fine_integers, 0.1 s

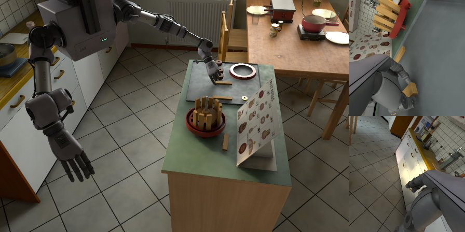R 592 -425 1182, 0 0 -100, 100 0 0, 96, tips 15 -12 123, 26 105 124, 5 106 125, -16 106 122, -40 102 103. L 345 672 822, 38 27 -88, -68 73 -8, 13, tips 15 -27 125, 22 -67 125, 5 -44 74, -11 -40 66, -27 -37 59. Base. Camera 1247 -609 1929, -53 52 -67, 72 70 -3
59232,-42501,118183,22211,22209,-11,9600,1500,-1205,12306,2592,10543,12444,500,10633,12532,-1610,10618,12174,-3972,10202,10319,34487,67226,82159,-10067,24665,1459,1341,1487,-2710,12457,2229,-6740,12539,500,-4361,7395,-1133,-4034,6602,-2697,-3722,5910,0,0,0

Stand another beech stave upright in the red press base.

59232,-42489,118179,22213,22212,-6,9600,1499,-1201,12307,2592,10539,12445,500,10631,12533,-1610,10615,12175,-3972,10200,10320,34461,67175,81726,-10078,24667,1486,715,1489,-3205,12459,2237,-6418,12538,500,-4387,7325,-1147,-4024,6559,-2724,-3716,5918,-7,-15,1
